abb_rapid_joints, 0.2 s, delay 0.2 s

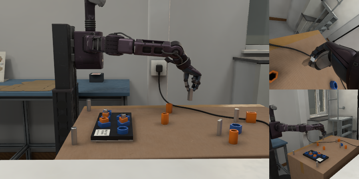R joints 88 69 -93 63 110 -53 -32, 553 -457 123, 1 0 -100, 95 32 0, 12, tips 13 26 104, 20 51 106, 6 51 106, -8 34 51, -18 33 46. Torso joints 682. Base. Camera 232 -1514 321, 6 98 -19, 100 -6 1
MoveAbsJ [88.4,68.9,-92.6,62.8,109.5,-52.8,-31.7], vmax, fine, tool0;
g_MoveTo 12.1;
Set_thumb [12.9,26.5,104.5];
Set_index [20.4,51.2,105.5];
Set_middle [5.6,51.3,105.6];
Set_ring [-7.9,33.8,50.7];
Set_little [-17.8,33.4,45.6];
Set_torso [682.0];
Set_base [0.0,0.0,0.0];

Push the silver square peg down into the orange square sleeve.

MoveAbsJ [88.9,78.4,-89.9,74.9,111.6,-57.6,-37.4], vmax, fine, tool0;
g_MoveTo 0.0;
Set_thumb [13.8,33.5,102.5];
Set_index [19.8,47.2,104.2];
Set_middle [5.3,46.9,103.9];
Set_ring [-8.9,34.8,48.6];
Set_little [-17.9,34.4,43.8];
